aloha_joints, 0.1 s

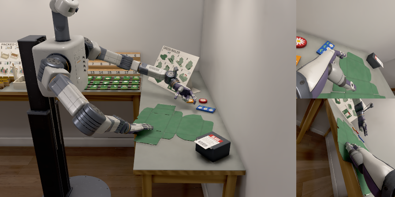R joints 67 44 -118 116 -13 -31 74, 426 -58 763, 26 14 -96, 50 83 25, 30, tips 56 104 74, 27 144 96, 5 153 102, -18 145 98, -40 123 85. L joints 51 45 -62 60 138 -40 4, 678 225 889, -3 -94 -33, -98 -4 21, 96, tips 15 12 123, 24 -106 124, 7 -107 126, -10 -40 66, -21 -39 59. Torso joints 699. Base. Camera 619 -1363 1594, -10 91 -40, 99 10 0
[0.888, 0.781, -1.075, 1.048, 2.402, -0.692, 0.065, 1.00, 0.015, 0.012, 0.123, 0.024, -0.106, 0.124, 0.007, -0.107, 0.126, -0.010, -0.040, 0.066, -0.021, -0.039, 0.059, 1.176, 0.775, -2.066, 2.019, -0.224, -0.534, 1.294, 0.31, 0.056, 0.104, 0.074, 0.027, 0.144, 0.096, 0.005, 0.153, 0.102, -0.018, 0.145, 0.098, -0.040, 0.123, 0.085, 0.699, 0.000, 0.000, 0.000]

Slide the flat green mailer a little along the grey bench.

[0.888, 0.778, -1.075, 1.044, 2.402, -0.693, 0.064, 1.00, 0.015, 0.012, 0.123, 0.023, -0.106, 0.124, 0.006, -0.107, 0.125, -0.010, -0.040, 0.067, -0.021, -0.039, 0.059, 1.216, 0.743, -2.115, 2.009, -0.153, -0.546, 1.262, 0.16, 0.056, 0.104, 0.074, 0.028, 0.130, 0.108, 0.012, 0.144, 0.111, -0.018, 0.145, 0.098, -0.040, 0.123, 0.086, 0.699, 0.000, 0.000, 0.000]
